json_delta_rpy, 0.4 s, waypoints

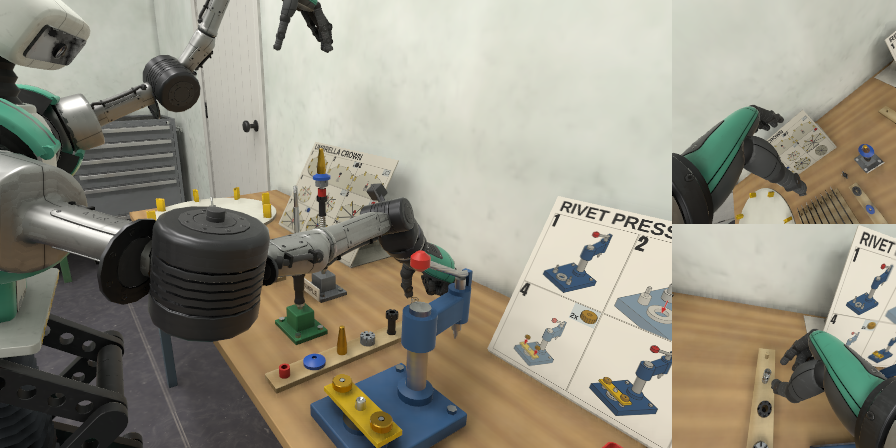R 670 -201 94, 7 36 -93, 98 -22 -1, 15, tips 15 26 125, 15 68 126, 6 43 74, -10 40 66, -21 39 60. L 599 157 534, 0 0 -100, -100 0 0, 96, tips 15 12 123, 21 -106 124, 4 -106 125, -13 -107 122, -28 -104 102. Base. Camera 211 -779 468, 42 85 -32, 90 -45 -1

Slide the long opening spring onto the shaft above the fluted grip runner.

{"right": {"position": {"x": 4.7, "y": 19.9, "z": -47.2}, "thumb": {"thumb_x": -0.2, "thumb_y": -0.1, "thumb_z": -0.1}, "index": {"index_x": -0.2, "index_y": -0.5, "index_z": -0.1}, "middle": {"middle_x": -0.2, "middle_y": 0.2, "middle_z": 0.1}, "ring": {"ring_x": 0.0, "ring_y": 0.1, "ring_z": -0.2}, "little": {"little_x": 0.5, "little_y": -0.1, "little_z": -0.2}}, "left": {"position": {"x": -0.1, "y": 0.1, "z": -0.1}}, "base": {"forward": 0.0, "left": 0.2, "turn_left": 0.0}}
